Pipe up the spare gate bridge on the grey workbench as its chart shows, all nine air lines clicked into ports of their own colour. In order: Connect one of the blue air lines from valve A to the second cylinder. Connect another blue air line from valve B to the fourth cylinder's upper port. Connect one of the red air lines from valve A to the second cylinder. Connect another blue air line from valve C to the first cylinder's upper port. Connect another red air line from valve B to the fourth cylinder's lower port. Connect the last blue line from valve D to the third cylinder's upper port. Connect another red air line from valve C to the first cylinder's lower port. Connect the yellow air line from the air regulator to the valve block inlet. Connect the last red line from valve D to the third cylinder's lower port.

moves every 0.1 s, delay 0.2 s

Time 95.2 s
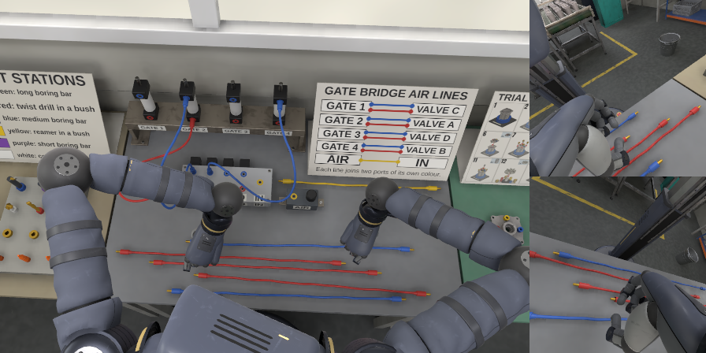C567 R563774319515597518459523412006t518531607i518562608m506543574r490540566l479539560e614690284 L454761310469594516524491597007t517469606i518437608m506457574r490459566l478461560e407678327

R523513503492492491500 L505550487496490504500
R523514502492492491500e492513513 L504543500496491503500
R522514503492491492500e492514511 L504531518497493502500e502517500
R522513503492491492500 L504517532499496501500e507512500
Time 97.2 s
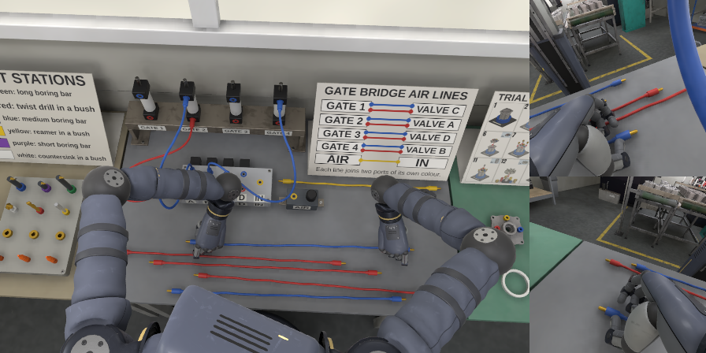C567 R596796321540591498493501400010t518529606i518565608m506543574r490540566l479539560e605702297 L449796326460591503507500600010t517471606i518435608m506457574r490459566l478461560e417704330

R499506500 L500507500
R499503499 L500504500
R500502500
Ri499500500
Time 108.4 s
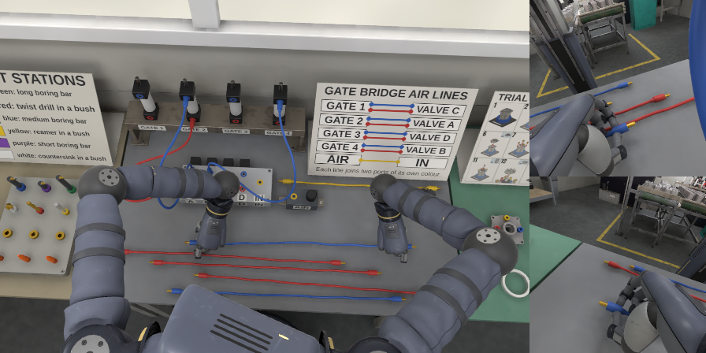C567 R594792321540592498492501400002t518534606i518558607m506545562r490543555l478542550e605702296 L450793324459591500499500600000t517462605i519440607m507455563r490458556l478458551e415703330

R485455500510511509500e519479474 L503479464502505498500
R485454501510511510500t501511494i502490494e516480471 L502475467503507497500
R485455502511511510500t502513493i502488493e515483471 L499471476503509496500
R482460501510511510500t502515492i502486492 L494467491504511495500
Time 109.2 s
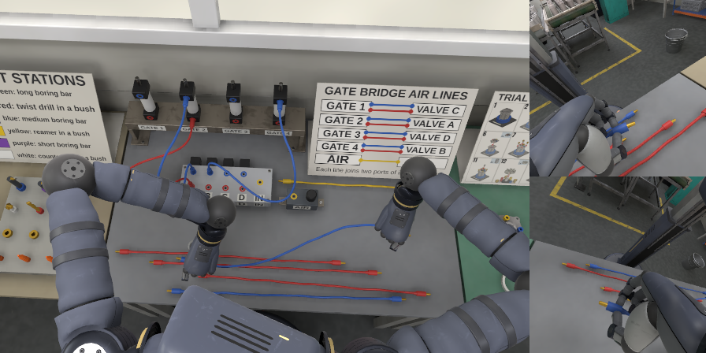C567 R579758323516597519459524412001t518535606i519557607m506545562r490543555l478542550e619688275 L449770308472594518523488597000t517462605i519440607m507455563r490458556l478458551e406686328

R452508504510510510500i504482489 L486467522505513495500e479473485
R451511504510510510500 L487466521505512495500
R451511504511510510500 L487467521505512495500
R451511504511511510500e496504510 L486467521505513495500
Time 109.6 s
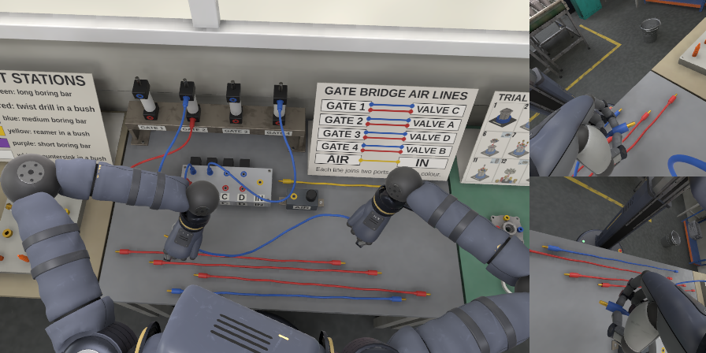C567 R559759325506594532442530424001t518535606i518557607m506545562r490543555l478542550e619689274 L444755318485594530540478589000t517462605i519440607m507455563r490458556l478458551e395674321

R451511504511511510500e495504513 L486466522505513495500
R451512503511510510500e493506516 L486467522505512495500
R450512503512510510500e490508521 L487468522505512495500
R450511504512510510500 L485471524505513495500
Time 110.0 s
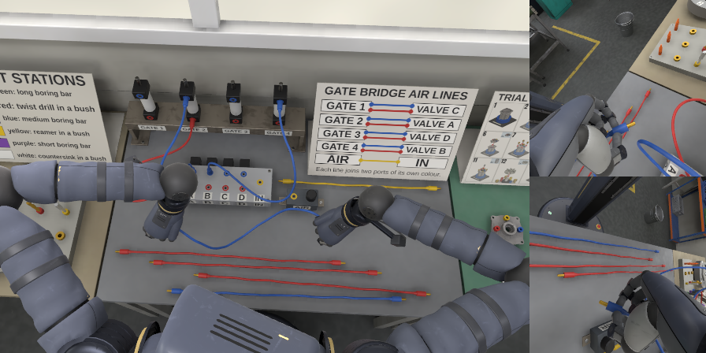C567 R537763327500589546426531440001t518535606i518557607m506545562r490543555l478542550e617691279 L438740328500592538554468578000t517462605i519440607m507455563r490458556l478458551e384666313

R450511503511510511500 L484475528505513495500
R450511503511509511500 L483482532506512495500
R450511503511509510500 L482489535506512495500
R450511503511510510500 L481494537505512495500e486507488
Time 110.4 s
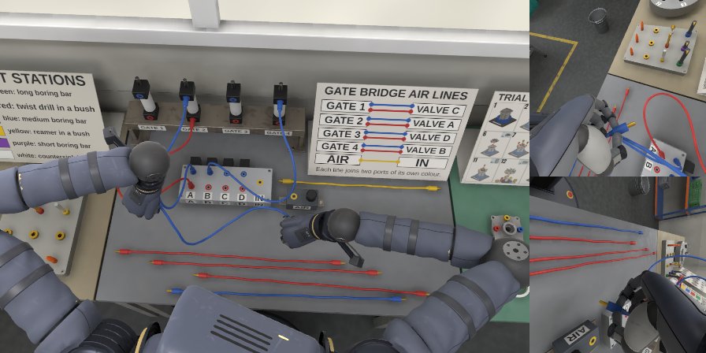C567 R516767329496580560414528458001t518535606i518557607m506545562r490543555l478542550e611696290 L432728339515589543564458564000t517462605i519440607m507455563r490458556l478458551e374665303

R450511504512511511500 L481496538505512495500e489507490
R450511504512511511500 L481497537505512495500e491507492
R450511503512511510500 L481498537505511495500
R450511504512511510500 L481498537505511495500
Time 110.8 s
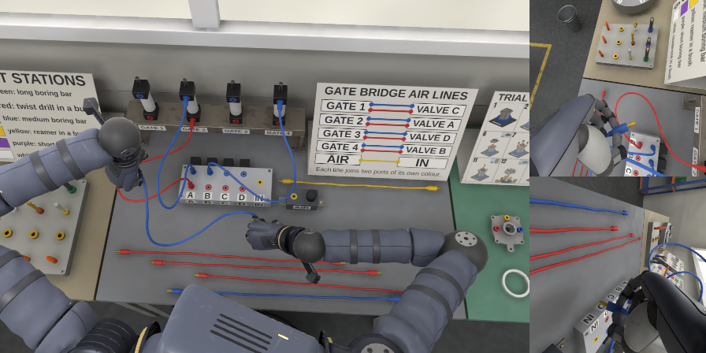C567 R494772331495568573405519476001t518535606i518557607m506545562r490543555l478542550e599716299 L424725356530584546571448548000t517462605i519440607m507455563r490458556l478458551e368668298

R451511507512510510500 L481498538505511495500
R460510519511509509500 L481498538505511495500
R471508532510508508500 L483498538505512495500
R486505543507506506500i504481488 L487504538505512495500
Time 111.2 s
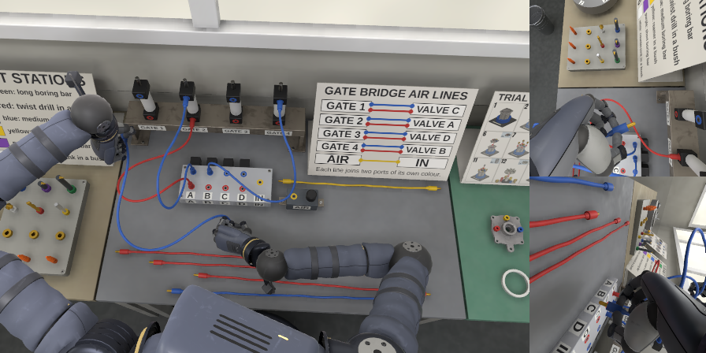C567 R473776335498556583401507493001t518535606i518557607m506545562r490543555l478542550e580741299 L416724372544578545573440532000t517462605i519440607m507455563r490458556l478458551e366672296

R497503549505504504500e490498507 L491513536506511495500
R503501551505504503500e494493510 L500523530505510495500
R503501550504503503500e492494509 L508531523504509496500
R503502549503503503500 L512533518503507497500
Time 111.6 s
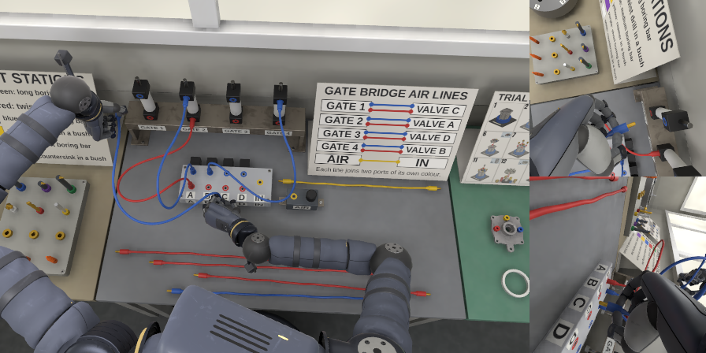C567 R468777354502548588400500502001t518535606i519557608m506545562r490543555l478542550e571746300 L411727388558571541572433514000t517462605i519440607m507455563r490458556l478458551e366676299

R503502545503503502500 L512531516503505498500
R502505536503502502500 L510522517502503498500
R502508526 L507513517
R501506513 L504505510
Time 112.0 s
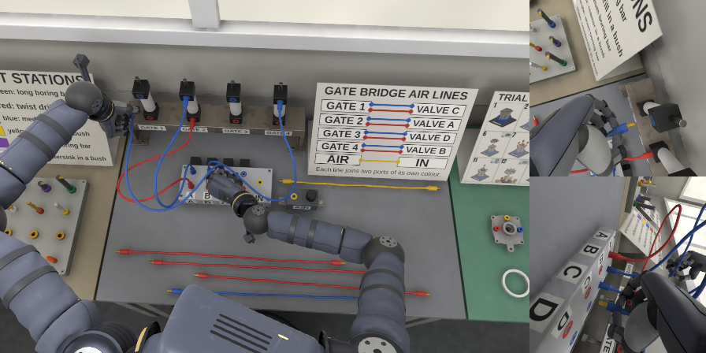C567 R470778375504543590400496507001t518535606i519557608m506545562r490543555l478542550e567744303 L415740396565567537571429504000t517462605i519440607m507455563r490458556l478458551e370682305

R501501504t502519489i504482489 L502501503501500500500
Rt502514492i503486492
Rt501510495i502490495m500501499
hold
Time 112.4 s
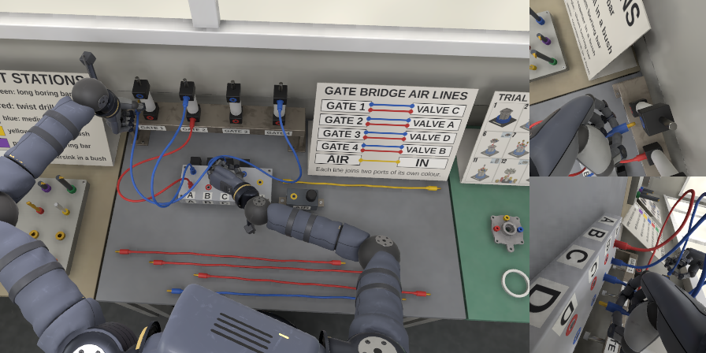C567 R470780380504543590400495507001t518535606i518557608m506545562r490543555l478542550e564745304 L417743400565566538570429503000t517462605i519440607m507455563r490458556l478458551e373684308

Rt501510495
Rm500499501
hold
hold
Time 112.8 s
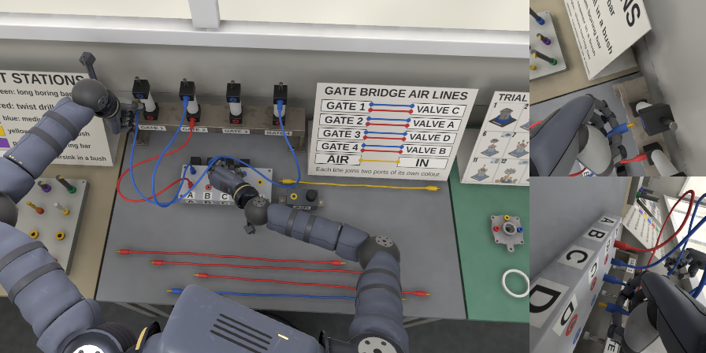C567 R470780380504543590400495507002t517535606i519557608m506546561r490543555l478542550e564745304 L417743400565566538570429503000t517462605i519440607m507455563r490458556l478458551e373684308

hold
hold
hold
hold
